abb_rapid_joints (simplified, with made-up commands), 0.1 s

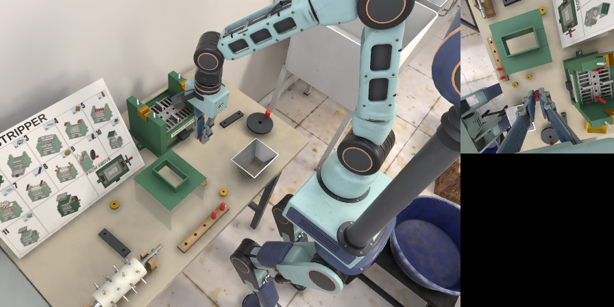R joints -4 15 24 117 -7 50 -58, 395 170 955, -1 0 -100, 100 -1 -1, 11. Torso joints 319. Base. Camera -7 683 1749, 31 -52 -80, -75 -64 13
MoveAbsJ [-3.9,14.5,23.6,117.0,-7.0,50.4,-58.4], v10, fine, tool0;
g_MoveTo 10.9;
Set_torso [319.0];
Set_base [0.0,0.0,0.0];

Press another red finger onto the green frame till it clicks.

MoveAbsJ [-1.8,19.8,21.6,110.1,-9.0,51.9,-61.9], v300, fine, tool0;
g_MoveTo 0.0;
Set_base [-0.2,0.1,0.0];
